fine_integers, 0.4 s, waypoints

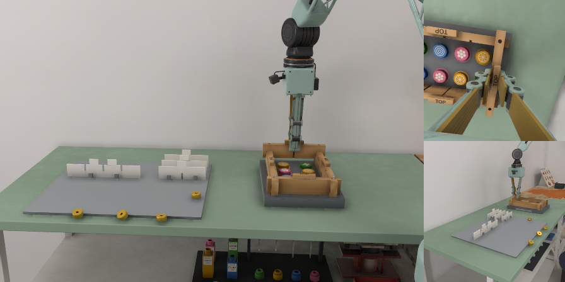R 626 -287 100, 0 0 -100, 62 -79 0, 17. Base. Camera -93 950 530, 62 -73 -29, -76 -65 0
62607,-28677,9977,-29699,-10217,17,1745,0,0,0

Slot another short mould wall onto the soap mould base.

62614,-28687,8944,-29671,-10219,181,772,-5,5,1
